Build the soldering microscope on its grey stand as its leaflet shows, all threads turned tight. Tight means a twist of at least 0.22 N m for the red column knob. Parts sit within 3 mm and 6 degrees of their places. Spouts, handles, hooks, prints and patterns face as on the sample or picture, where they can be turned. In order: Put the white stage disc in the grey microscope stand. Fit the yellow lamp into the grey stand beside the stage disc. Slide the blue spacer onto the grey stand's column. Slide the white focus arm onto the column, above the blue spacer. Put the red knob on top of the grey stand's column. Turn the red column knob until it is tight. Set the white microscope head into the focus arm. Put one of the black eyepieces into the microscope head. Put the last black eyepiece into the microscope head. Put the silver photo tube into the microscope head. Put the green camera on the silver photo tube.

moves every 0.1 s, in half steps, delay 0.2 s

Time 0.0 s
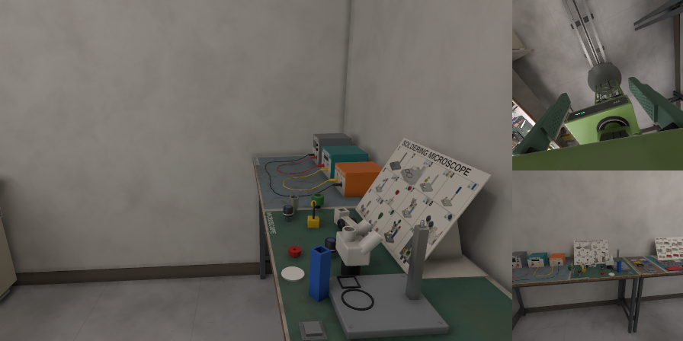C517 R376513329500600499600500491104e369360256

hold
B501500497
B505500491
B510500482
B516500472
B521501463
B526502455
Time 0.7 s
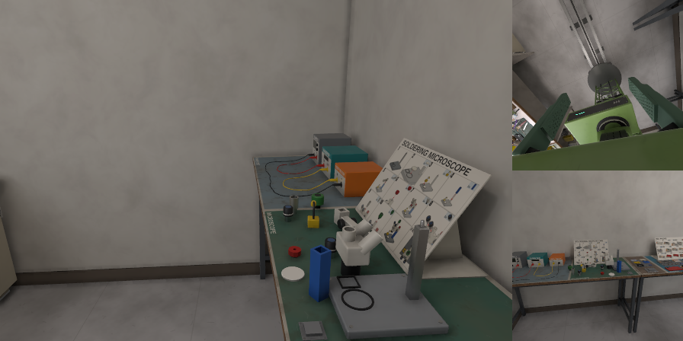C517 R380513331500600500599500487104e370360258

B531503447
B535505440
B539507435
B542509430
B544512425
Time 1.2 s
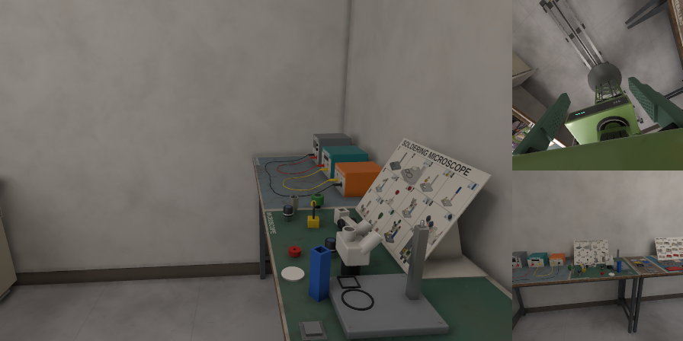C517 R398513344500600500595500468104e373360273

B546516422
B547519421
B546522420
B544524420
B541526421
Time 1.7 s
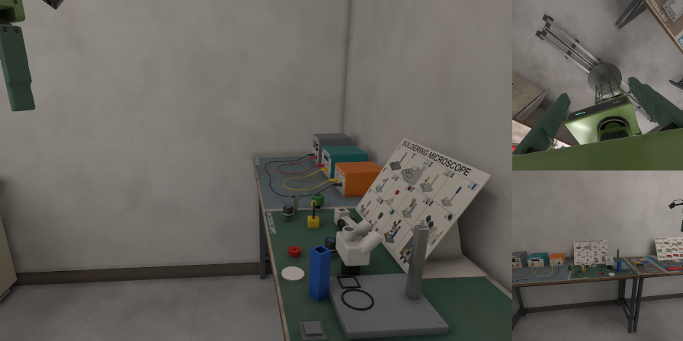C517 R423513357500600500581500442104e379360296

B538528423
B534528427
B530528432
B526527437
B522525444
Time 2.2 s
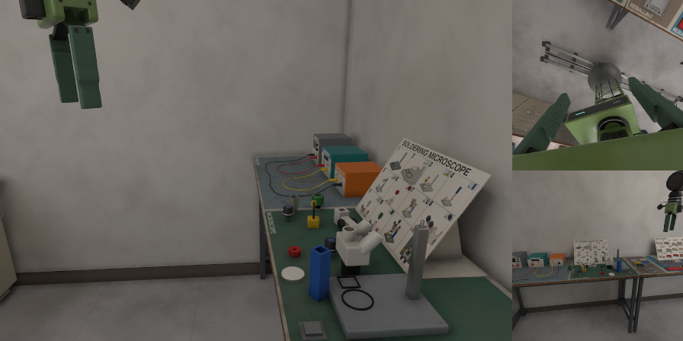C517 R443513363499600500561500421104e384360317

B517522451
B513519459
B510515467
B508512476
B505507485
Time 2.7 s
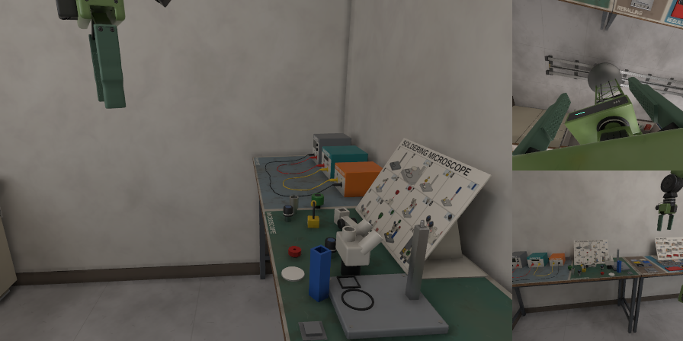C517 R452512363500600500545500411104e386360330

B501503494
hold
hold
hold
hold
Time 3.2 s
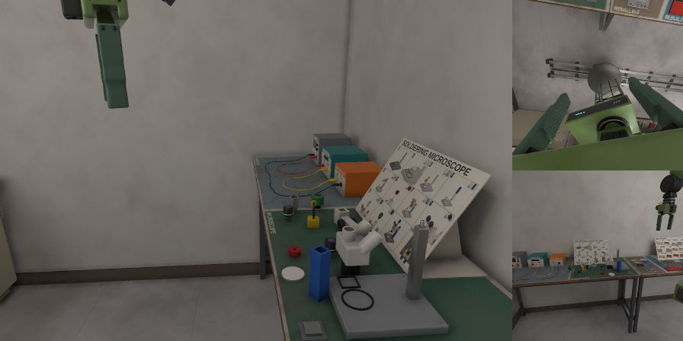C517 R453512363500600500542500409104e387360333

hold
R500504500
R500512500e500512500
R500522500e498524499
R500532500e498536499
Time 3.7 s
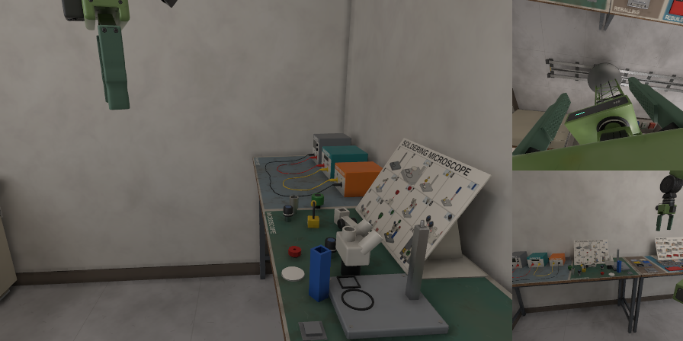C517 R453513363500600500542500409104e387360334

R500542500e504540502
R500552500e513542506
R500548500e509540504
R502542501e502540501
R500538500e498542499
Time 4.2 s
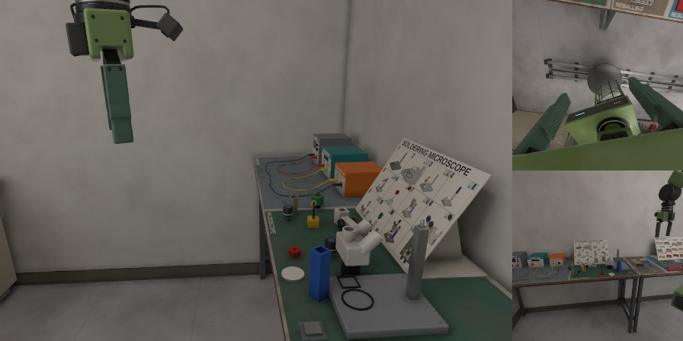C517 R453525363499600500542500409104e388369334

R500540500e498542499
R500542500e500542500
R500542500e500542500
R500540500e498542499
R500540500e498542499
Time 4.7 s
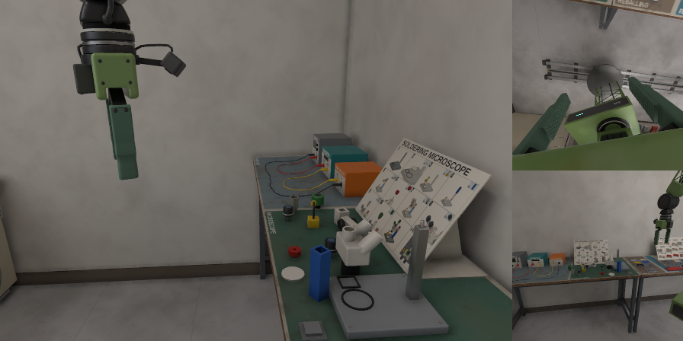C517 R453536363500600500542500409104e389380334

R500540500e498542499
R500540500e498542499
R500540500e498540499
R500540500e498540499
R500540500e498540499
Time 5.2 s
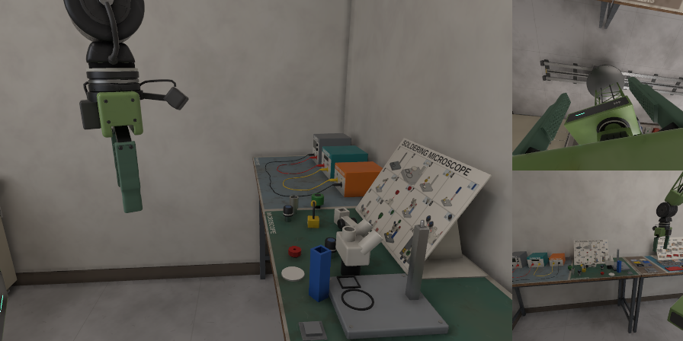C517 R453547363500600500542500409104e388392334

R500536500e495540497
R500526500e487538494
R500514500e489522495
hold
hold
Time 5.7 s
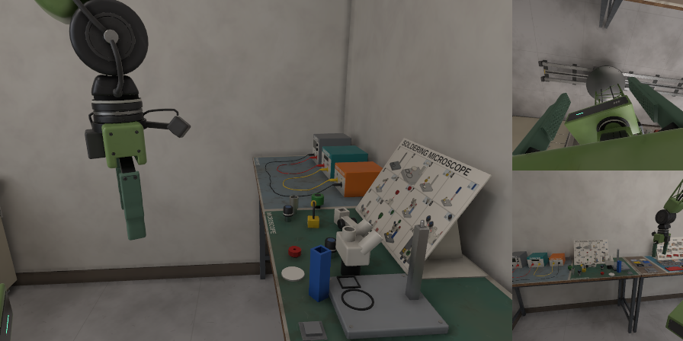C517 R453556363500600500542500409104e387403334

R508512517500500500464
R516524536
R530540558500498500500
R537550572500494500500
R542554581500492500500
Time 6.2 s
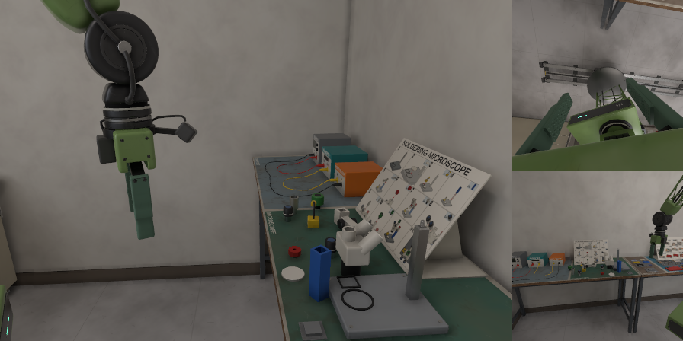C517 R456560369500600500542500409089e391404336

R543556584500492500500
R544556582502490501500
R548556582502490501500
R551556576503490499500
R556558574501490498500
